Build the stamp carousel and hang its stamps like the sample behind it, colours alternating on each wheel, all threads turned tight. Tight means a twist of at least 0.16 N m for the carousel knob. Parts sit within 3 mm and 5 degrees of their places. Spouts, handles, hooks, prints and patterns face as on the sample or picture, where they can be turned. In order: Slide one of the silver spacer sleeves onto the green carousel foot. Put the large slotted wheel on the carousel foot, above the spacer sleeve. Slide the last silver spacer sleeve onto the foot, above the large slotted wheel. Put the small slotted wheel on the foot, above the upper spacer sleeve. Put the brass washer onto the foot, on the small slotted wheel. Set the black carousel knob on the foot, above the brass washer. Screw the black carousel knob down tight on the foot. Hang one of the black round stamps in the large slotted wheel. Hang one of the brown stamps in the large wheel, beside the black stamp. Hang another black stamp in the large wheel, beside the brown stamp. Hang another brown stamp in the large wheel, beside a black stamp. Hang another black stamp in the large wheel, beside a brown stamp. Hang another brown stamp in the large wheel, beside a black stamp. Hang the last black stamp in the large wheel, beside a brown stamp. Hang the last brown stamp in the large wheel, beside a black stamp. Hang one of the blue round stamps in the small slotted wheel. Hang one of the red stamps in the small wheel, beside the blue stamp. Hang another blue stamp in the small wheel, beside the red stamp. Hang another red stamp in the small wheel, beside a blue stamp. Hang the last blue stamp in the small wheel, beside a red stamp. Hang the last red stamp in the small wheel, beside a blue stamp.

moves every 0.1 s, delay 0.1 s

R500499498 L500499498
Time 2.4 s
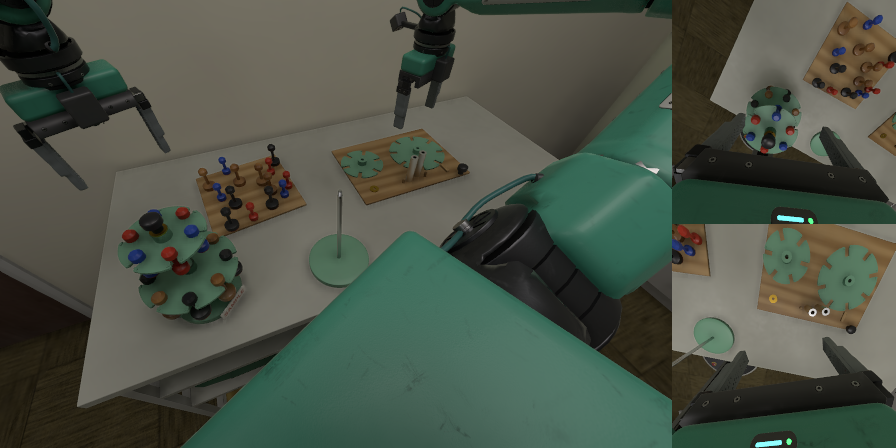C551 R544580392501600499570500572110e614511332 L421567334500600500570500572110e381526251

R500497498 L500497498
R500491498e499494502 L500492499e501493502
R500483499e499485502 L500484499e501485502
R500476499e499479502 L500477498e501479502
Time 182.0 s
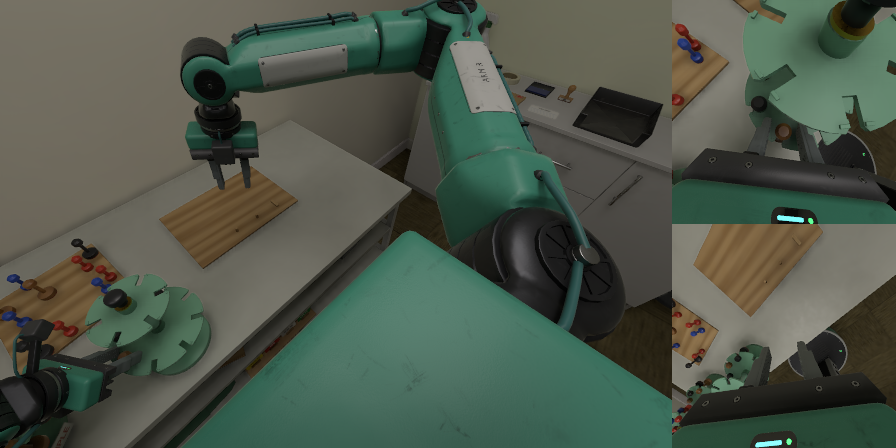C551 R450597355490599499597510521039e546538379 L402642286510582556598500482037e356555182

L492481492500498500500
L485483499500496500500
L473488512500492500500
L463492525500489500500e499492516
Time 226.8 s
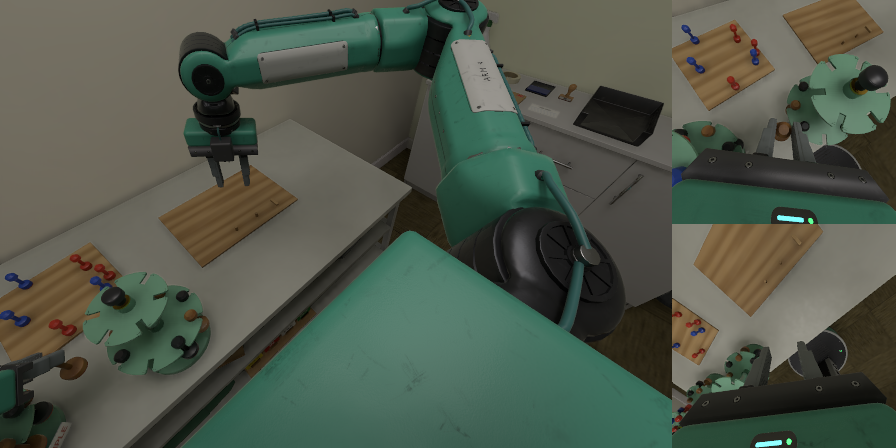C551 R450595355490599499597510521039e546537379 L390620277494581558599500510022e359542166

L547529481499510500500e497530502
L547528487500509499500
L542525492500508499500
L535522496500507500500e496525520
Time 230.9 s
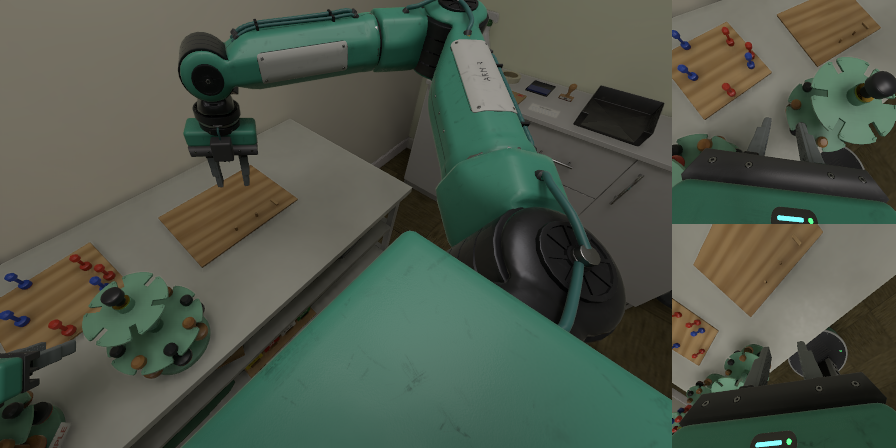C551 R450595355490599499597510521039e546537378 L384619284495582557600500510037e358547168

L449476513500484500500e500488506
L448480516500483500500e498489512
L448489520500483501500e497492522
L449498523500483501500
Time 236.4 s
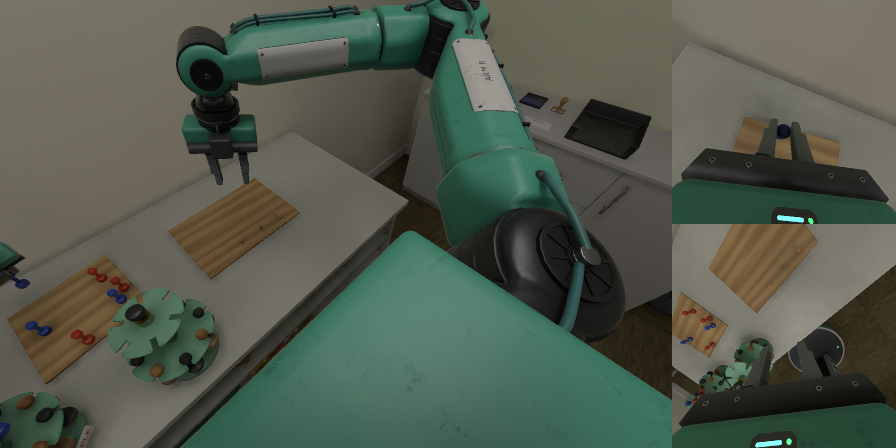C551 R450594354490599499597510521039e546538378 L297653334451582529551500586019e375578245

R500487499e497485501 L502486498e508490508
Re497492501 L502494498e510498508
hold
hold
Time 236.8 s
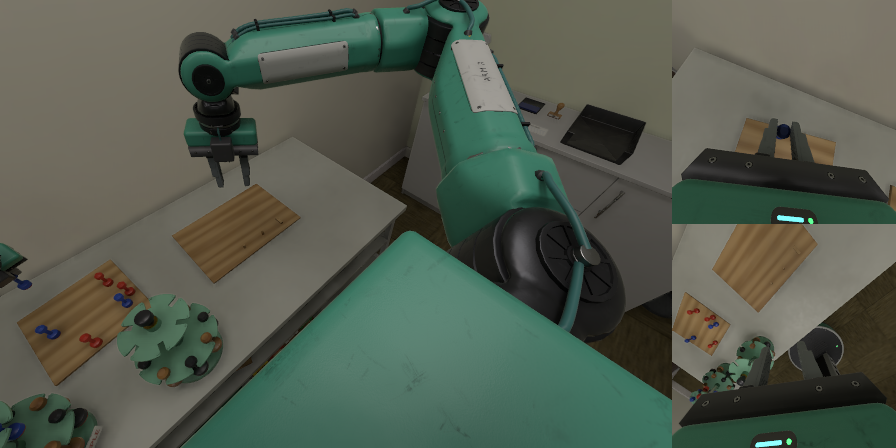C551 R450596354490599499597510521039e546537378 L297655334451582529551500586019e376579246

hold
hold
L507490495501502500500
L514482493501503500500
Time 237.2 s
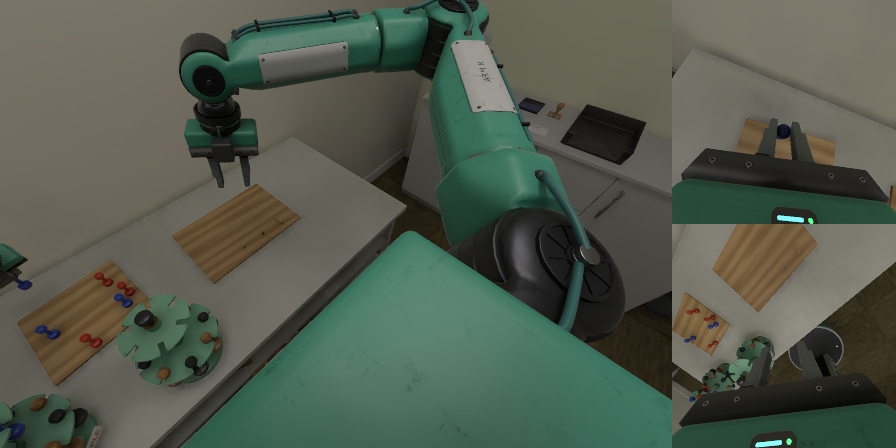C551 R450596354490599499597510521039e546537378 L297655334451582529551500586019e376579246

L522471488500505500500
L531466484500507500500
L537464479500509500500
L541468475500509499500
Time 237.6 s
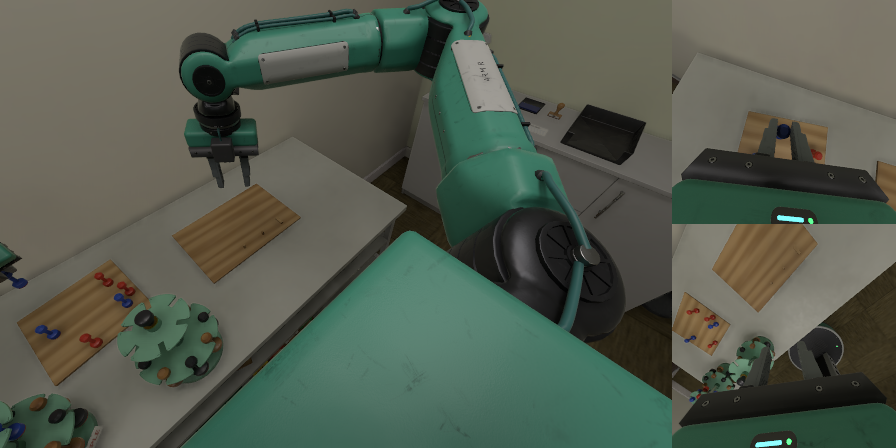C551 R450596354490599499597510521039e546537378 L307644330453581534558500582019e365566231

L542474472499509499500
L543481469499509499500
L544488466500509500500
L544494464500509500500
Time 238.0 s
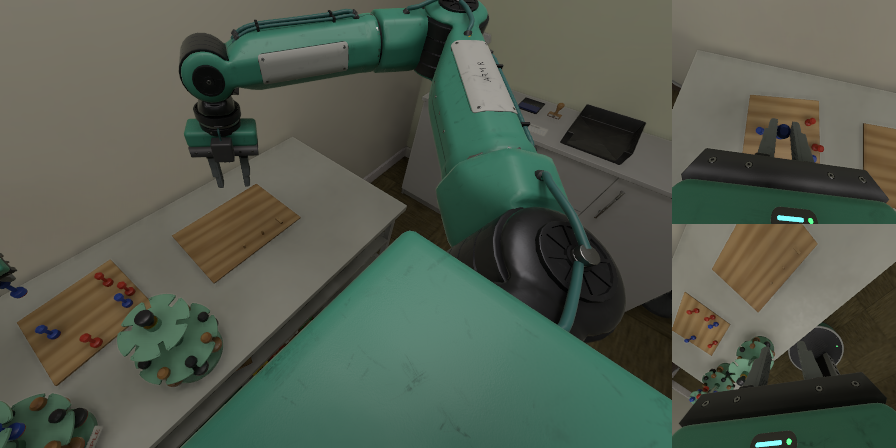C551 R450596354490599499597510521039e546537378 L324634318458582539568500573019e358554212

L544498463500509499500
L544500463499509499500e497495465
L545501464499509500500e498496466
Re498501500 L546501466500509500500e499499470
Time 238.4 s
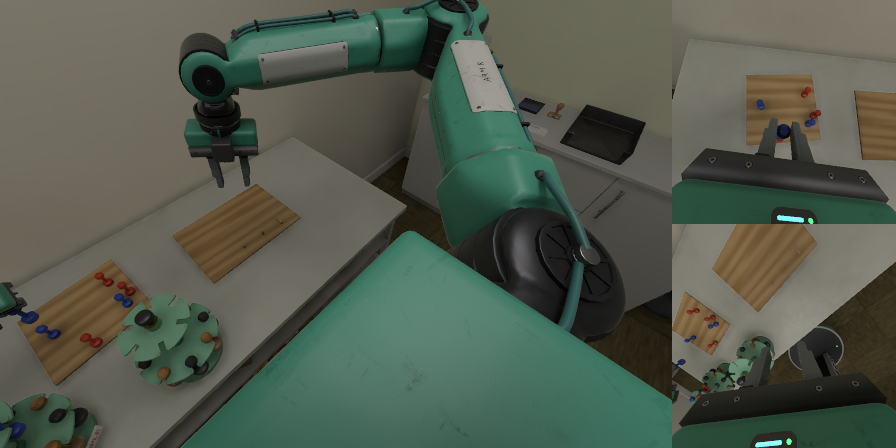C551 R450596354490599499597510521039e546538378 L342633304463582544577500564019e356551195

L548502468500509500500
L549503470500509500500
L551502473500509500500
L552504475499508499500
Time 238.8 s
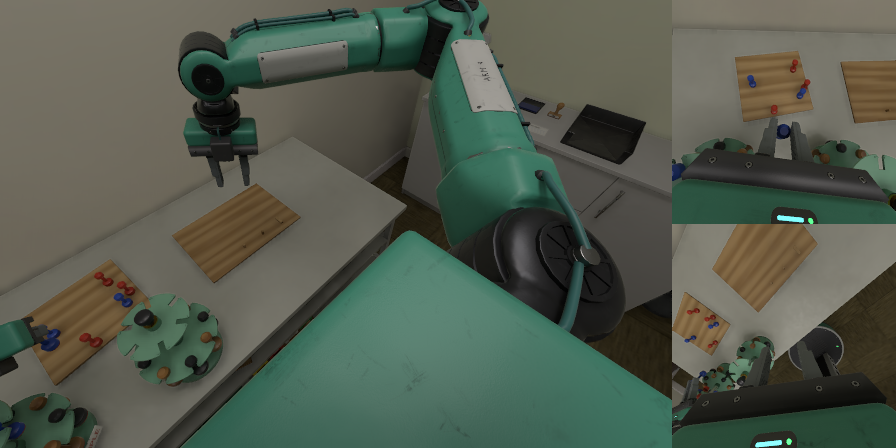C551 R450595355490599499597510521039e546537378 L362633291469581549584500554019e356551182

L553504478499508500500e500504494
L553503481500509500500
L555503484500509500500
L555502486500509500500
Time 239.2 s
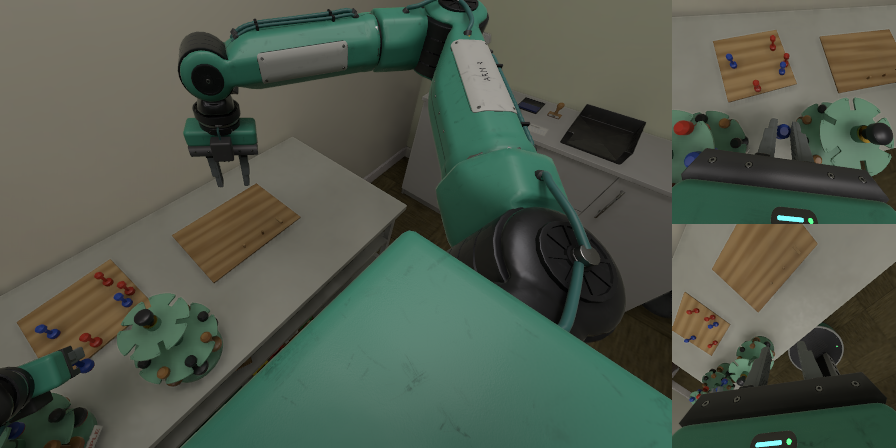C551 R450595355490599499597510521039e546537378 L384635282475582552590500543019e356554178

L557501489500509500500
L557501492500508500500e498511527
L555501495500508500500e498510533
L551500497500508500500
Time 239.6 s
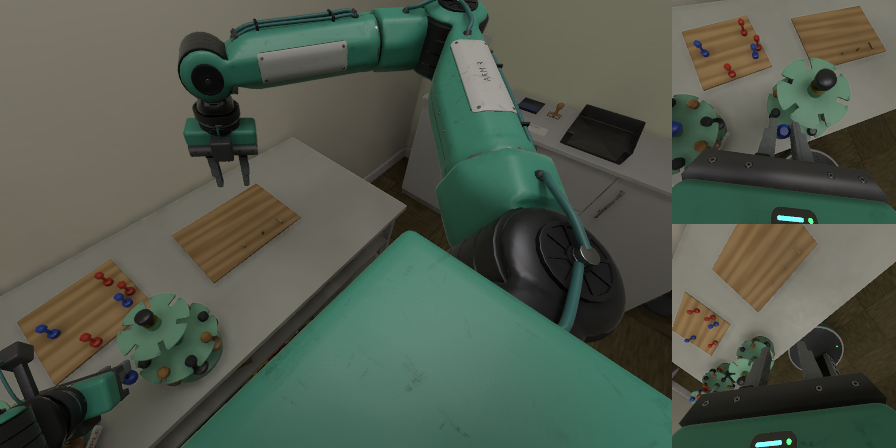C551 R450595355490599499597510521039e546537379 L407636278481581555595500532019e355559185

L544500499500507500500
L536500501500506500500
L522501504
L510502507500502499500
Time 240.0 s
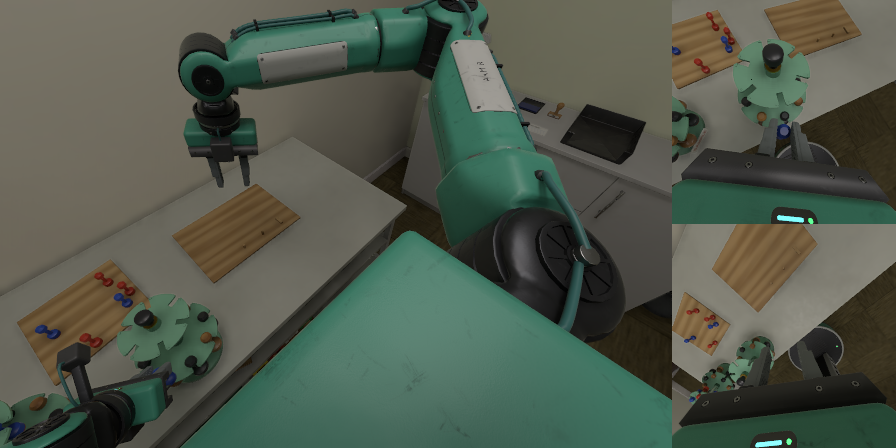C551 R450596355490599499597510521039e546537378 L424636278487582556597500522019e356564199

L501502509
L496501508500501500500
L496500504
L498500501
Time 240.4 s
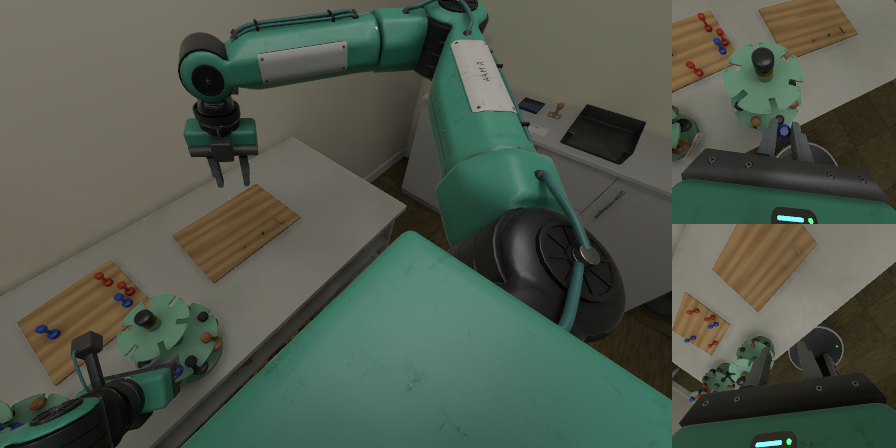C551 R450596355490599499597510521039e546537378 L424637282488582556598500521019e356565203

hold
hold
hold
L496499505
L491499511
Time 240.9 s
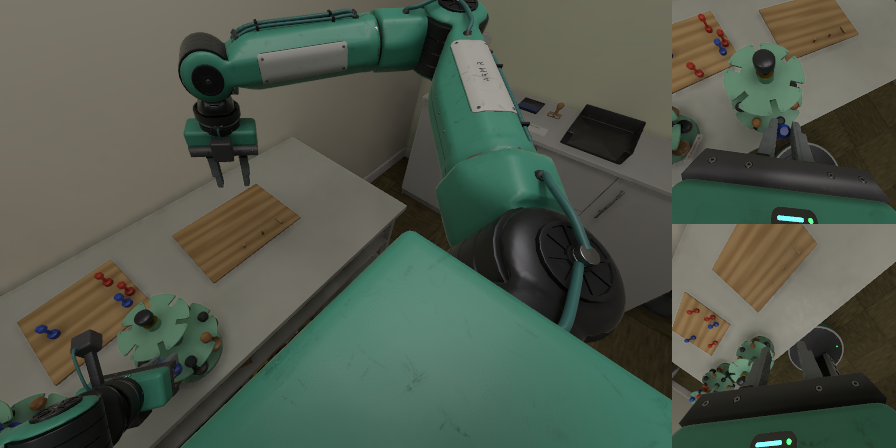C551 R450595355490599499597510521039e546537378 L424637282488582556598500521019e356565203

L488499515
L488499515
L489499514
L490499511500501500500e499491501
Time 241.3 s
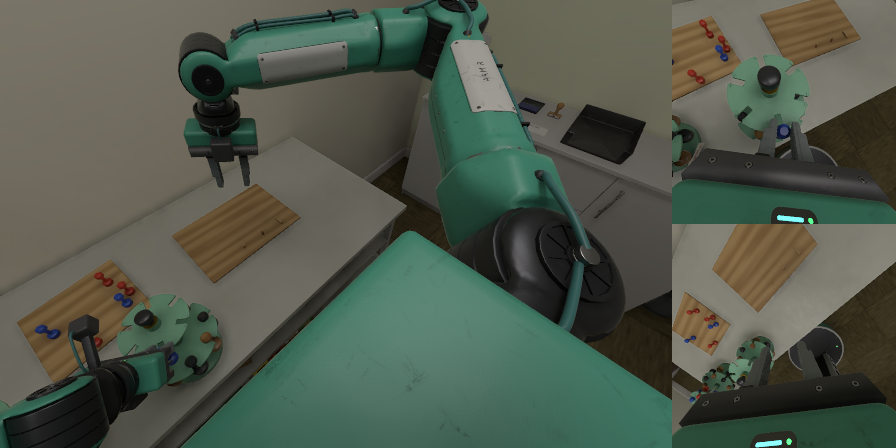C551 R450596355490599499597510521039e546537378 L419637288488582556598500521019e356563203

L489499504500504500500e499490493
L487499497500507500500e497489481
L483500494500511500500e497485475
Re498500500 L480500494500513500500e498481475
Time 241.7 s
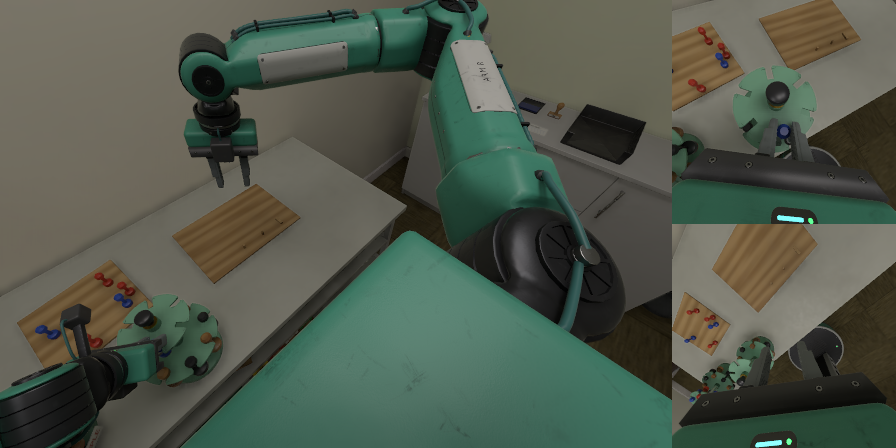C551 R450596354490599499597510521039e546537378 L414638290491582557599500516019e356559200

L480499498500513500500e499482479
L482500501500511500500e500488485
L488501503501508500500e500497490
L493502502501505500500e501504495
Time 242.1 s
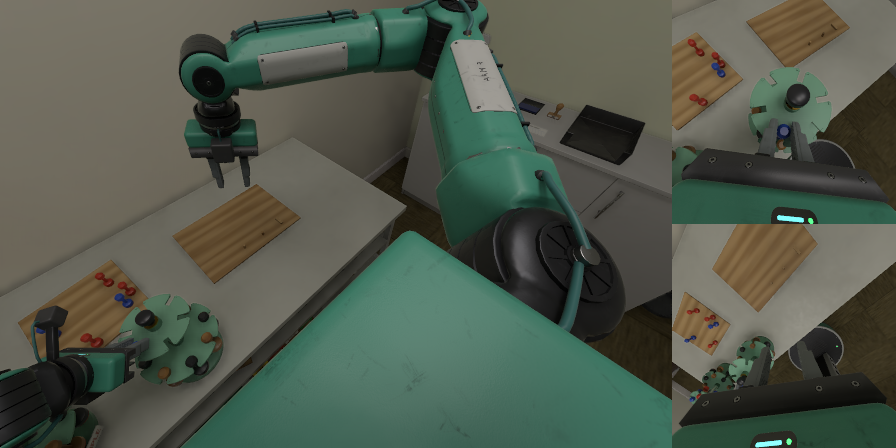C551 R450596355490599499597510521039e546537379 L407638290500582557600500499019e355553191

R501498499 Le500502498
L500500499500501500515
hold
hold
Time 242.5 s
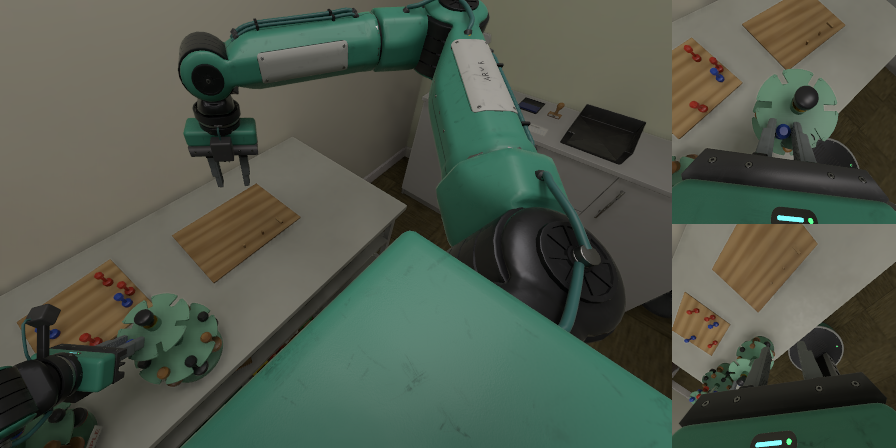C551 R450595355490599499597510521039e546537378 L404638291504581558600500493033e355553189

hold
hold
hold
L501492494
L500485489500500501503
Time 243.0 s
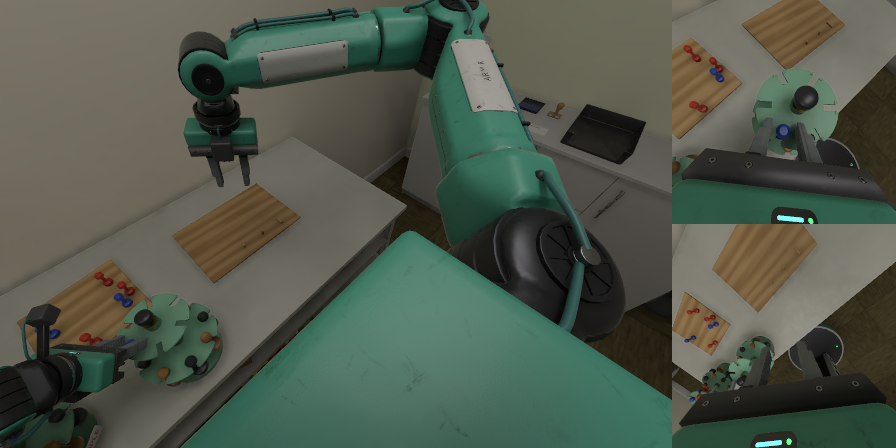C551 R450595355490599499597510521039e546537378 L404638291504582558600500493034e355553189

L494482490500499501500
L487486495500497500500
L475494507500495500500
L464502518500493500500
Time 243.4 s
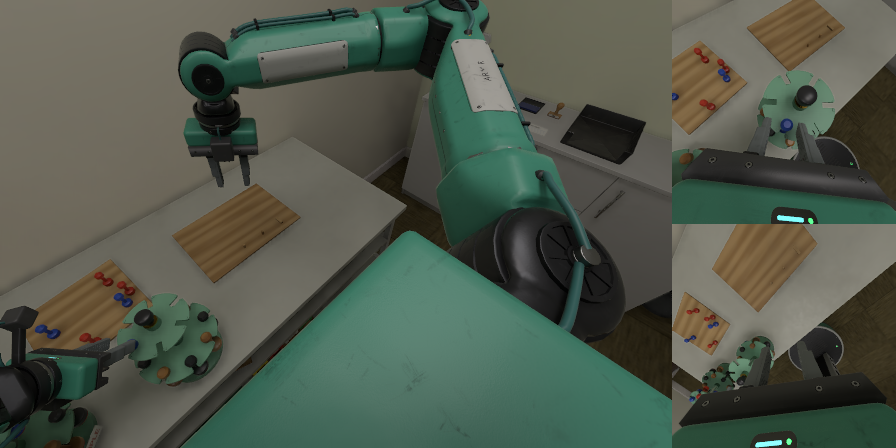C551 R450595355490599499597510521039e546537378 L401632288503582558600500495037e356548184

L456507526500491500500
L454510529500490500500
L456514531500489500500
L459519533500489500500e500509533
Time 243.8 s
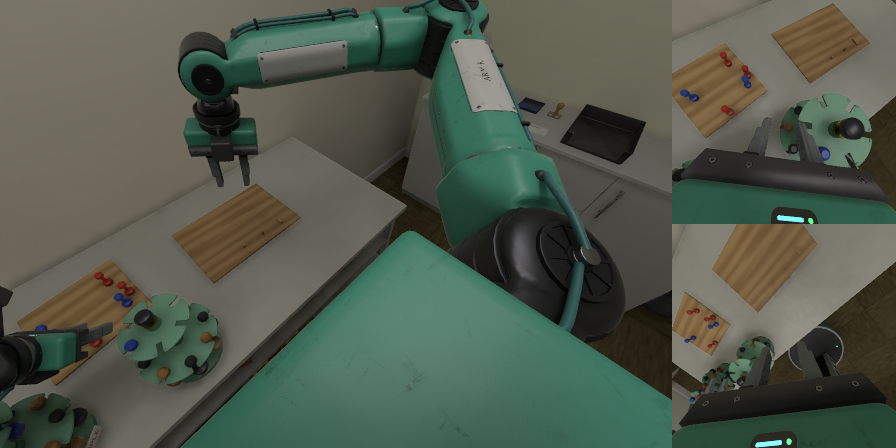C551 R450595355490599499597510521039e546537378 L384635297496582558600500507037e356548188

L463524535500489500500e501512537
L467527536500490500500
L470530537500490501500
L472531537501489501500
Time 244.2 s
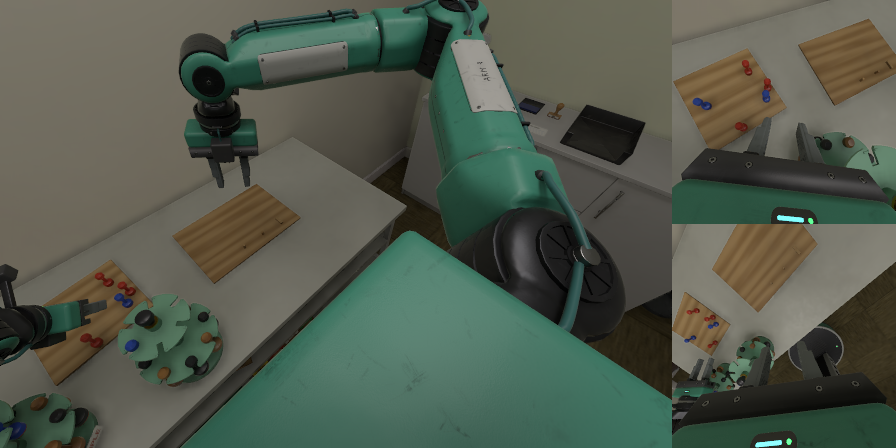C551 R450596355490599499597510521039e546537378 L368645312488582556598500522037e356554202

L475532535501490501500
L478530532500491500500
L483526527500493500500
L487523521
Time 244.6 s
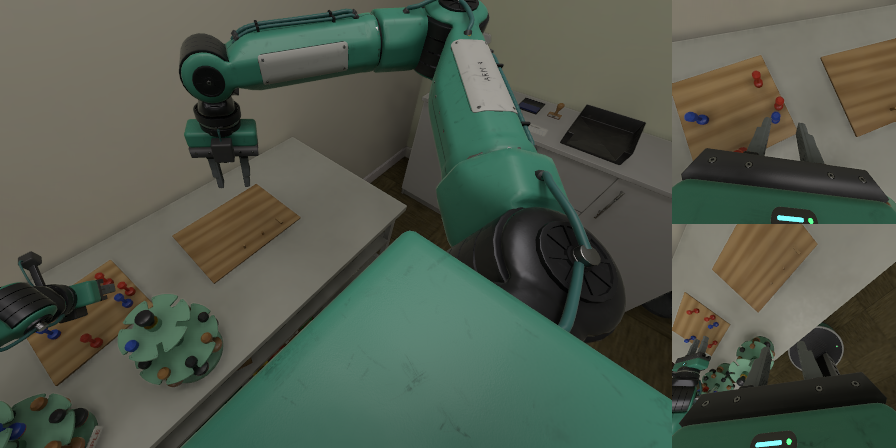C551 R450596354490599499597510521039e546537378 L357658327480582554594500535037e360564217

L493518513501498501500
L496511507
L500505502
L500500500500500500500
